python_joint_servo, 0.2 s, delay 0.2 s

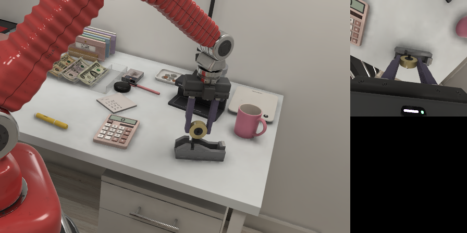R joints -9 35 91 -1 54 -59, 622 92 94, 0 -1 -100, 93 -36 0, 53. Camera -38 -799 784, 46 72 -51, 88 -46 14
arm.servo_j([-0.157, 0.612, 1.589, -0.012, 0.946, -1.035])
arm.gripper.move(0.053)

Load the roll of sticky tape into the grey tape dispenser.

arm.servo_j([-0.158, 0.593, 1.627, -0.012, 0.926, -1.033])
arm.gripper.move(0.043)
